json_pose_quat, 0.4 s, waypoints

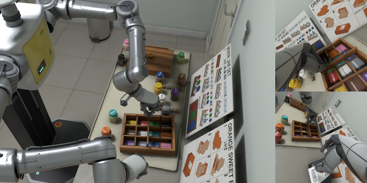R 614 -443 194, -1 0 -100, 57 82 0, 32, tips 13 17 134, 16 84 135, 7 47 80, -11 44 72. L 633 -110 106, 1 0 -100, -100 -8 -1, 0, tips 17 -43 135, 18 -54 135, 7 -47 77, -11 -44 69. Base. Camera 694 -827 1099, -11 64 -76, 99 16 0
{"right": {"position": [0.614, -0.443, 0.194], "rotation": [0.003, -0.300, -0.954, 0.001], "gripper": 0.032, "thumb": [0.013, 0.017, 0.134], "index": [0.016, 0.084, 0.135], "middle": [0.007, 0.047, 0.080], "ring": [-0.011, 0.044, 0.072]}, "left": {"position": [0.633, -0.110, 0.106], "rotation": [0.005, -0.736, 0.677, -0.003], "gripper": 0.000, "thumb": [0.017, -0.043, 0.135], "index": [0.018, -0.054, 0.135], "middle": [0.007, -0.047, 0.077], "ring": [-0.011, -0.044, 0.069]}, "base": [0.000, 0.000, 0.000]}

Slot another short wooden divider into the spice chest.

{"right": {"position": [0.614, -0.444, 0.194], "gripper": 0.031}, "left": {"position": [0.632, -0.108, 0.093], "rotation": [0.004, -0.736, 0.677, 0.000], "thumb": [0.018, -0.048, 0.133], "index": [0.019, -0.054, 0.135], "middle": [0.007, -0.047, 0.078], "ring": [-0.010, -0.044, 0.069]}}
